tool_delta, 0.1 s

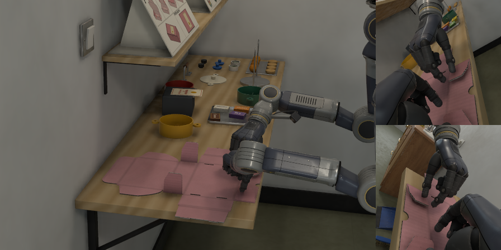R 186 767 1646, -17 94 -29, -47 -34 -81, 15, tips 15 26 124, 15 68 125, 6 44 75, -10 40 66, -21 39 60. L 164 766 1548, -3 94 34, 9 34 -94, 15, tips 15 -26 124, 15 -68 125, 6 -44 74, -10 -40 66, -22 -39 60. Base. Camera 799, 1 36 93, 100 -2 0

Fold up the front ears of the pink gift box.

R499501483500500500499t500500500i500500500m500500500l501500499 L499498483500500500499t500500500i500500500m500501500r500500500l501500500 B500500500
